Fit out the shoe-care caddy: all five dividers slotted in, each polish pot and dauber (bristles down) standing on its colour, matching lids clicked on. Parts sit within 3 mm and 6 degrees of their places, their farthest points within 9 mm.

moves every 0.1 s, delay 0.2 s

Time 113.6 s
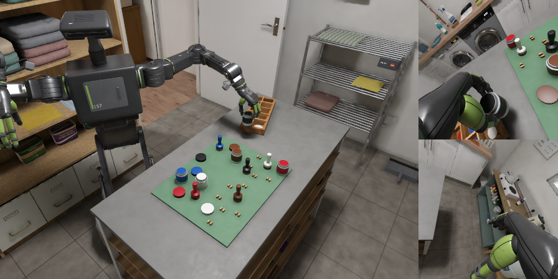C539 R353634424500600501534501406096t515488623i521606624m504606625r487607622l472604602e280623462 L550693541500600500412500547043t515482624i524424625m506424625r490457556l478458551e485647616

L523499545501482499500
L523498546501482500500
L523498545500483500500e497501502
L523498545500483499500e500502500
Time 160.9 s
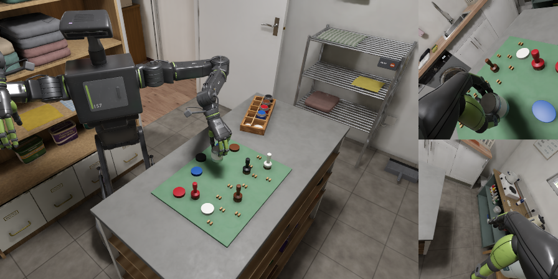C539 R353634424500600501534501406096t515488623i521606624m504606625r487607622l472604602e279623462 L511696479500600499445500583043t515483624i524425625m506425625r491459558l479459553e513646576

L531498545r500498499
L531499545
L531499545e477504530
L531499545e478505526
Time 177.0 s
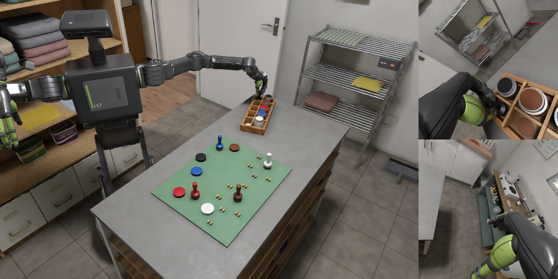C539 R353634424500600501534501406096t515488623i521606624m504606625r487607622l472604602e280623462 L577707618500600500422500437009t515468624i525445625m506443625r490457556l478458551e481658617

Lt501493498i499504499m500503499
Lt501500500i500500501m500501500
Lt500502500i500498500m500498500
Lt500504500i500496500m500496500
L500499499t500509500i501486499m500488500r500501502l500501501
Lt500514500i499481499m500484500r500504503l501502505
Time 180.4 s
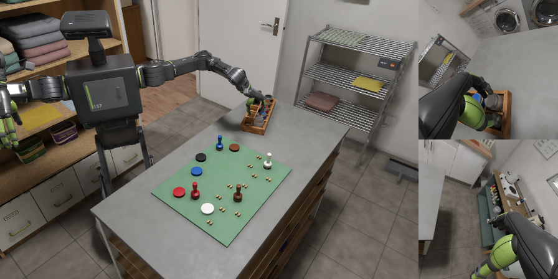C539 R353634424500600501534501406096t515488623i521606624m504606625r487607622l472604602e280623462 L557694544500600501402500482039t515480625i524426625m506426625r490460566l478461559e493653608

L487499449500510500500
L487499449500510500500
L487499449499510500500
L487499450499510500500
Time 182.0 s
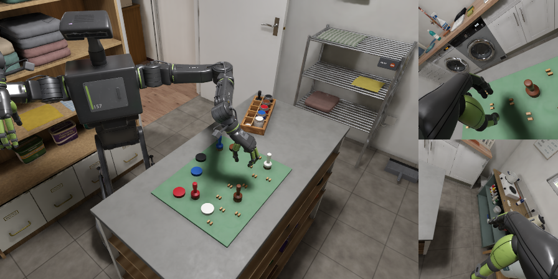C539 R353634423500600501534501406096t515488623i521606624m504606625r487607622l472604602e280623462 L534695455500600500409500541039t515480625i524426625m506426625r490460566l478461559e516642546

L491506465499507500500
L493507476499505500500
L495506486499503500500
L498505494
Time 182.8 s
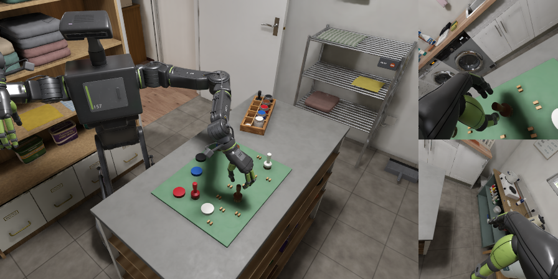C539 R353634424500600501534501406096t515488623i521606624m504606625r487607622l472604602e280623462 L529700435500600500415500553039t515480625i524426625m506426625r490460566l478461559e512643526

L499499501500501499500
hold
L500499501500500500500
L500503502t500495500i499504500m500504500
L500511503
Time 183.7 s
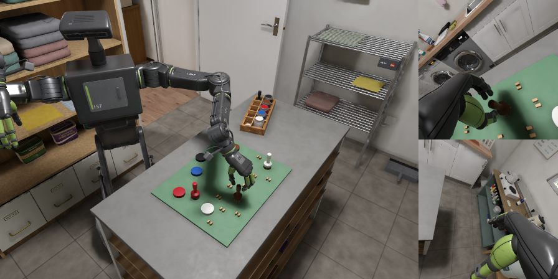C539 R353634423500600501534501406096t515488623i521606624m504606625r487607622l472604602e280623462 L529705435500600500415500553030t515475625i523430625m506430625r490460566l478461559e512645526

Lt500495500i500504500m500504500
Lt500496500m500504500
Lt500495500i500504500m500504500
Lt500495500i500504500m500505500
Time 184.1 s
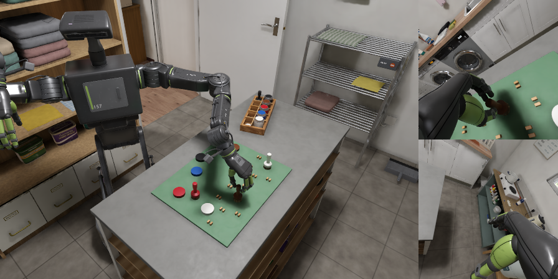C539 R353634423500600501534501406096t515488623i521606624m504606625r487607622l472604602e280623462 L529707435500600500415500553019t515469625i523435625m506435625r490460566l478461559e512646526

Lt500495500m500504500
Lt500500499i500499500m500505500
Lt500495498i500501499m500501499
Lt501490497i499503499m500502498r500500498l500500499
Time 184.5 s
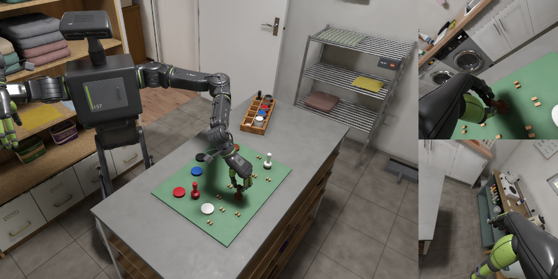C539 R353634423500600501534501406096t515488623i521606624m504606625r487607622l472604602e280623462 L529707435500600500415500553012t515466625i524438625m506439626r490460566l478461559e512646526

Lt501489497i499504499r500500497l501500497
L500499502t501491498i499505499m500503499
Lt500493498r500500497
Lr500500497l501500498
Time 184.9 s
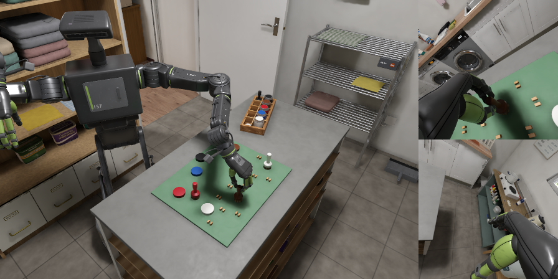C539 R353634423500600501534501406096t515488623i521606624m504606625r487607622l472604602e280623462 L529707435500600500415500553010t515463624i523436625m506440625r490460564l479461557e512646526

Ll500500498
Lt501492497r500500497l500500498
L499498502l500500498
L499490502r500499497l500499498e500494501
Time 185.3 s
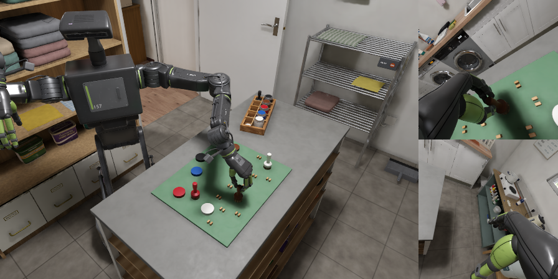C539 R353634423500600501534501406096t515488623i521606624m504606625r487607622l472604602e280623462 L529707436500600500415500553010t515464624i523437625m506440625r491460561l479461555e512646526

L500480502e500489501
L501468505500499500500
L502463512500497500500i499506498r499499499l500499498
L505463526500495500500
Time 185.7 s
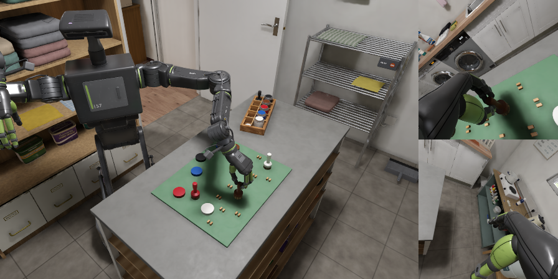C539 R353634423500600501534501406096t515488623i521606624m504606625r487607622l472604602e279622462 L529702436500600500415500553010t515463624i524437625m506440625r491459558l479460553e512644527

L508471540500492500500
L511482547500490500500r500499499
L512491550501490500500t501490497i499506498m500504498l500499500
L512496552501489501500t502489497i499507498r500499499
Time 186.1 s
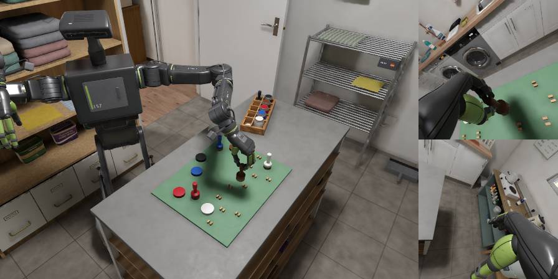C539 R353634423500600501534501406096t515488623i521606624m504606625r487607622l472604602e279623462 L532688449501600499411501545010t515464624i523437625m506440625r490458557l478459551e515640536

L511498552500489501500
L511499552500489500500
L511500552501489500500
L511500552501489500500
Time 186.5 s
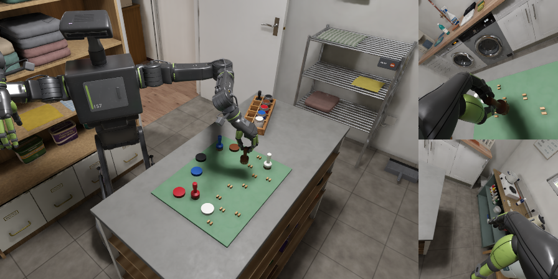C539 R353634423500600501534501406096t515488623i521606624m504606625r487607622l472604602e280623462 L538687471500600499404500529010t515463624i524437625m506441625r490457556l478458551e517642554

L511499552500489500500
L511499552500489500500
L511499553501489500500
Re500500500 L511498552501490500500e485512536
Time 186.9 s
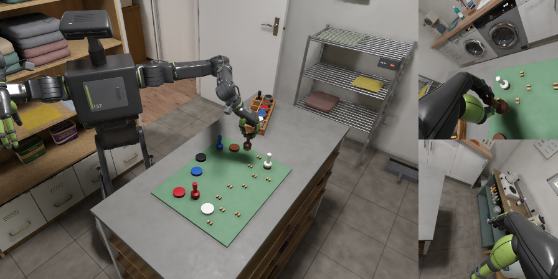C539 R353634424500600501534501406096t515488623i521606624m504606625r487607622l472604602e280623462 L543687494500600499401500513010t515463624i524437625m506441624r490457556l478458551e514645572

L511499552501490500500e484513533
L511499551500489500500e482513532
L511499552500489500500
L511499551500489500500
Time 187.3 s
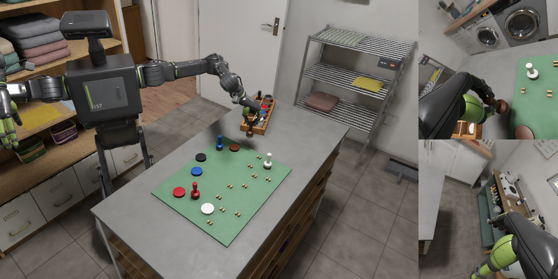C539 R353634424500600501534501406096t515488623i521606624m504606625r487607622l472604602e280623462 L549687517500600500400500497010t515463624i524437625m506441624r490457556l478458551e508650589

L511499552501489500500
L511499551501489500500e480509523
L511499551500489499500e480510520
L512499551500489499500e480507519
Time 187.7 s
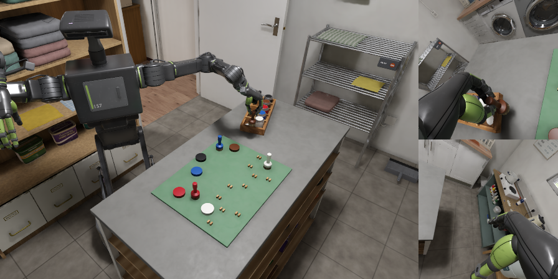C539 R353634424500600501534501406096t515488623i521606624m504606625r487607622l472604602e280623462 L554687539500600500402500480010t515463624i524437625m506441624r490457556l478458551e499654602

L512499551501489500500e482506516
L511499551501489500500e483505514
L511499551500489500500
L511498551500489500500
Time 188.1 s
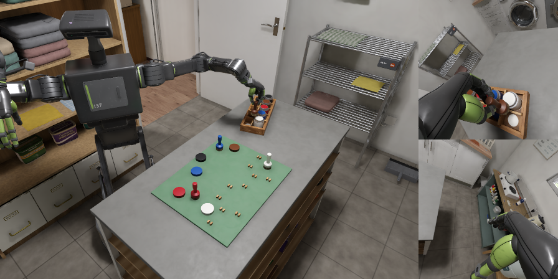C539 R353634424500600501534501406096t515488623i521606624m504606625r487607622l472604602e280622462 L560687562500600500407500464010t515463624i524437625m506441624r490457556l478458551e490657610

L511499550500489499500
L511500551501489499500
L511501550501490500500
L510505545500490500500e495503503
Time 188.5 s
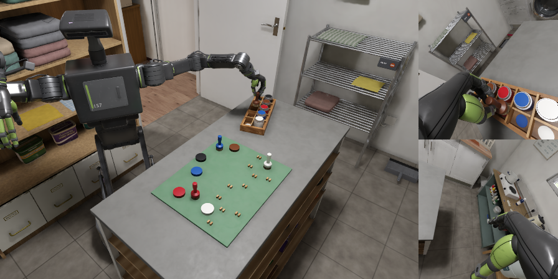C539 R353634424500600501534501406096t515488623i521606624m504606625r487607622l472604602e279622462 L566688584500600500414500449010t515463624i524437625m506441624r490457556l478458551e484658615

L508510537500492499500
L505514524501495499500
L502515511501497500500
L500512502
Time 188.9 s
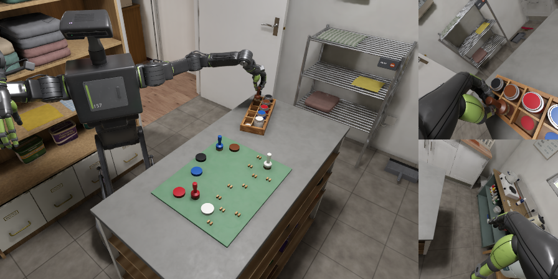C539 R353634424500600501534501406096t515488623i521606624m504606625r487607622l472604602e280623462 L570691603500600500421500438010t515463624i524437625m506441624r490457556l478458551e481659617

L499507499
hold
L499499499
hold
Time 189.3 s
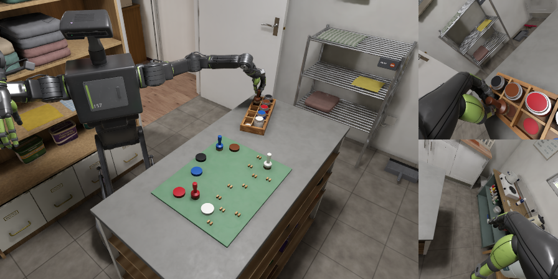C539 R353634424500600501534501406096t515488623i521606624m504606625r487607622l472604602e280623462 L570696605500600500422500437010t515463624i524437625m506441624r490457556l478458551e480660617

hold
hold
hold
L499498498
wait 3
L498501498499500498500
L497505498498500496500
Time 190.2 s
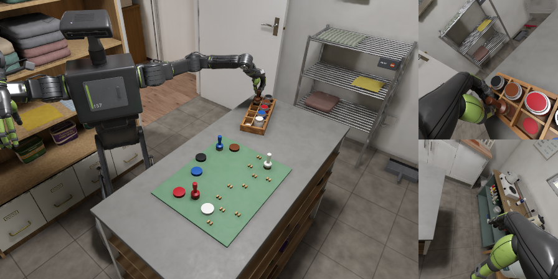C539 R353634424500600501534501406096t515488623i521606624m504606625r487607622l472604602e280623462 L570696604500600500422500437010t515463624i524437625m506441624r490457556l478458551e480660617

L497512499498501497500
L499517499t501490497i499508498m500503499
L499517499
L499514499
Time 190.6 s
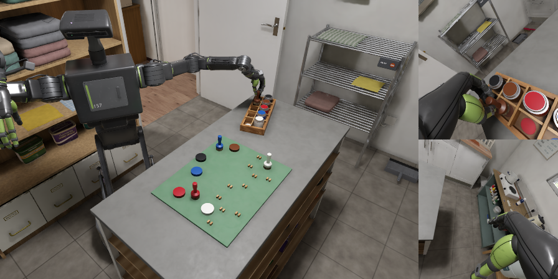C539 R353634424500600501534501406096t515488623i521606624m504606625r487607622l472604602e280623462 L570699604504600498422502437010t515463624i524437625m506441624r490457556l478458551e478662618

L500510499
L500507499
L499504499
hold
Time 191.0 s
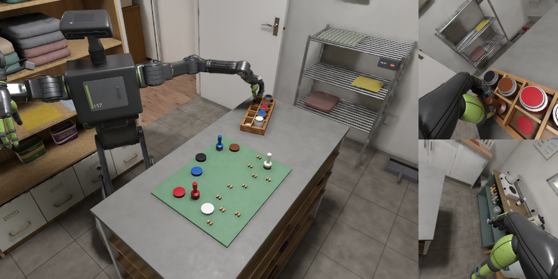C539 R353634424500600501534501406096t515488623i521606624m504606625r487607622l472604602e280623462 L570706604504600498422501438010t515463624i524437625m506441625r490457556l478458551e477664618

hold
L499497499
L499494499
L499495499
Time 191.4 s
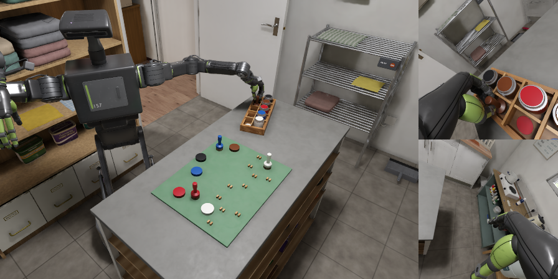C539 R353634424500600501534501406096t515488623i521606624m504606625r487607622l472604602e280623462 L570707604504600498422502437009t515463624i524437625m506442624r490457556l478458551e477665618

L498498499i498509497
L498502499
L499504499
hold
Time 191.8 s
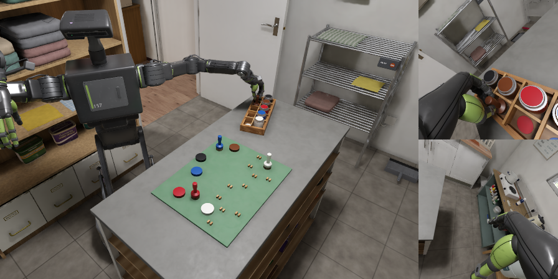C539 R353634424500600501534501406096t515488623i521606624m504606625r487607622l472604602e280623462 L569706604504600498422501438009t515463624i524437625m506442624r490457556l478458551e476664619

L499501500
hold
hold
Lt501495499i499504499m500501500
L500500499t501500500i500501500m500500501
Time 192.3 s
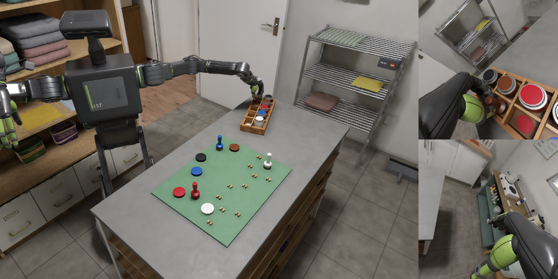C539 R353634424500600501534501406096t515488623i521606624m504606625r487607622l472604602e280623462 L569707604504600498422502438010t515464624i524437625m506442625r490457556l478458551e476665619

Lt500502500i500498500m500498500
L500499499t500504500i500496500m500495500
Lt500512500i500489500m500488500r500501502l500501501
L499496499t500516500i500486500m500486501r500503503l501502505
L499490499t500512500i500493500r500502506l500502503
L499483498i500499500r500501504l501502505e501498500
L498473493500501500500i500503500r500500503l500501504e503494500
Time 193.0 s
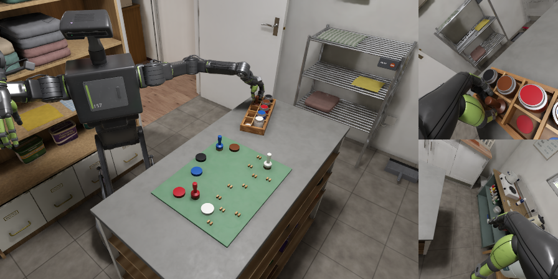C539 R353634424500600501534501406096t515488623i521606624m504606625r487607622l472604602e280623462 L569707604504600498422501438030t515474625i524427625m506431625r490459558l478459552e476664619

L497468484500504500500r500500502l501501504e505492499
L493477468500508500500r500500502e505496498
L489491453501512500500r500500502l501500502
L487498446501514500500r500500502l500500501
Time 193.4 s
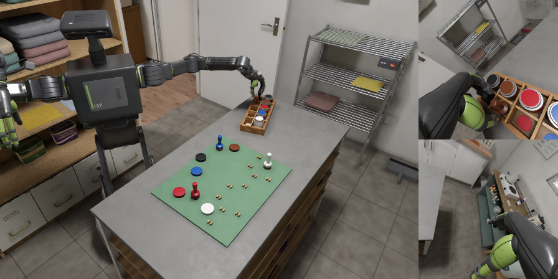C539 R353634424500600501534501406096t515488623i521606624m504606625r487607622l472604602e280623462 L569697601504600498420501440039t514480624i524426625m506426625r490460562l478461558e477662619

L487499445500514501500r500500502
L486500445500514501500
L485500446500514501500r500500501e512500492
L483499447500514500500e513501490
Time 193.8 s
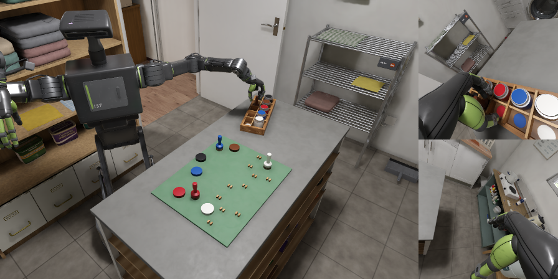C539 R353634424500600501534501406096t515488623i521606624m504606625r487607622l472604602e280623462 L564694579503600498410502456039t514480624i524427625m506426625r490460565l479461559e480661617

L483498447500514500500e515499489
L482499448500514501500
L481500448500514501500
L480499448500514500500
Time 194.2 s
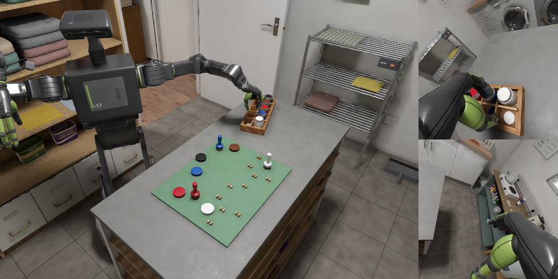C539 R353634424500600501534501406096t515488623i521606624m504606625r487607622l472604602e280623462 L556694556503600498403502476039t514480624i524427625m506426625r490460566l479461559e486661613

L479499448500514500500
L478499449500514500500e521495478
L477499450500514501500
L477498450500514501500
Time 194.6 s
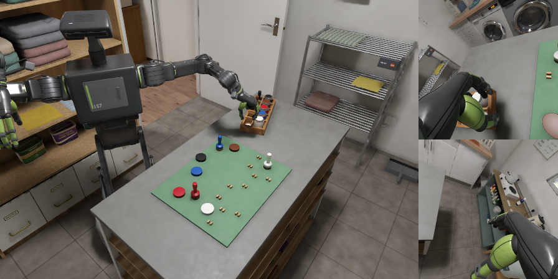C539 R353634424500600501534501406096t515488623i521606624m504606625r487607622l472604602e280623462 L548695533502600498400502497039t514480624i524427625m506426625r490460566l479461559e495657606

L476499450500514500500
L475499451499514500500
L474499452499514500500
L473498452500514500500
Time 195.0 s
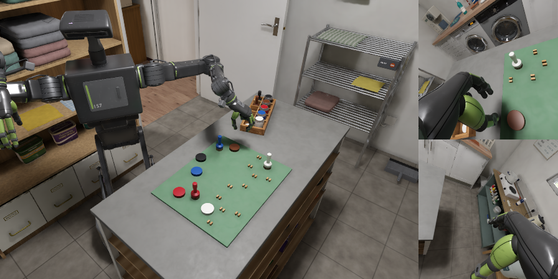C539 R353634424500600501534501406096t515488623i521606624m504606625r487607622l472604602e280623462 L537695511501600499402501518039t514480624i524427625m506426625r490460566l479461559e504653594

L472498452500514500500
L471499453500514500500
L470499454500514500500
L470498454500514500500
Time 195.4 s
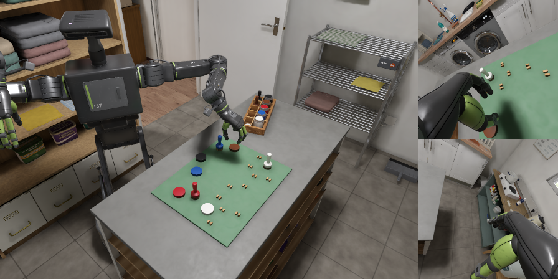C539 R353634424500600501534501406096t515488623i521606624m504606625r487607622l472604602e280623462 L526694490501600499408501539039t514480624i524427625m506426625r490460566l479461559e512647578

L469498455500514500500e506487457
L468499456500514501500e503486457
L467499456500514500500e500488455
L466500457500514500500e497490455
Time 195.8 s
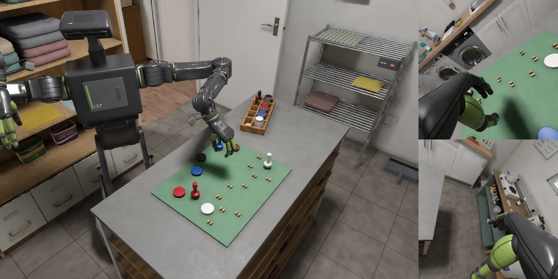C539 R353634423500600501534501406096t515488623i521606624m504606625r487607622l472604602e280623462 L512695470500600500418501557039t514480624i524427625m506426625r490460566l479461559e516642558

L466502458499514500500
L469503462499513500500
L472505467500511500500
L478507475500509500500
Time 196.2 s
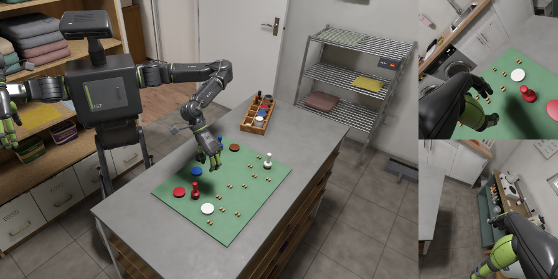C539 R353634423500600501534501406096t515488623i521606624m504606625r487607622l472604602e280623462 L498695451500600500432500574039t514480624i524427625m506426625r490460566l479461559e515637539

L485508484499506500500
L492506492499503500500
L497504498
hold
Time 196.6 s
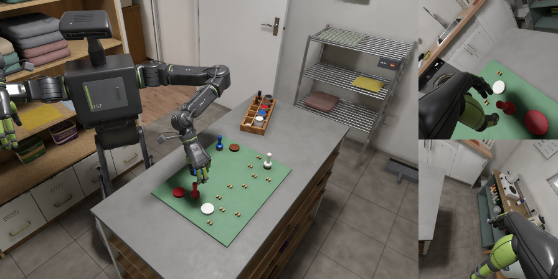C539 R353634423500600501534501406096t515488623i521606624m504606625r487607622l472604602e279623462 L488699439500600500443500582039t514480624i524427625m506426625r490460566l479461559e512638526

L500500501
hold
hold
hold
